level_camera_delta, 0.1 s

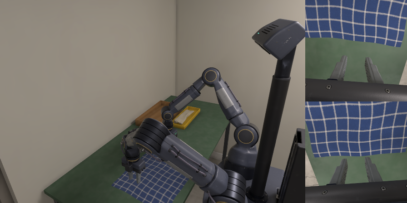R 63 771 1076, 0 100 0, -83 0 55, 36. L -116 771 809, 0 100 0, 83 0 -56, 37. Base. Camera 922, -1 40 92, 100 4 0

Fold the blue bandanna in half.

R501503501 L501503501 B500500500
